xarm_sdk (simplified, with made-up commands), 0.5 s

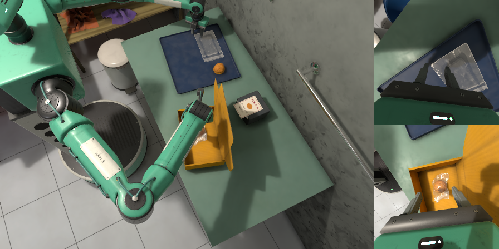R 516 -382 134, 9 22 -97, 95 -32 2, 78. L 754 115 30, 2 0 -100, 62 -78 2, 42. Base. Camera 305 -747 1187, 15 33 -93, 91 -41 0
right.set_servo_cartesian([516.0, -381.6, 134.2, 179.0, -13.9, 71.6])
right.set_gripper_position(603)
left.set_servo_cartesian([753.6, 115.4, 29.8, 179.1, -0.7, 38.3])
left.set_gripper_position(321)
base.move(0.0, 0.0, 0.0)

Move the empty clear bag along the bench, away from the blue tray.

right.set_servo_cartesian([516.0, -381.7, 134.1, 179.0, -13.9, 71.6])
left.set_servo_cartesian([753.8, 115.5, 23.1, 179.2, -0.7, 38.4])
base.move(0.0, -0.2, 0.0)
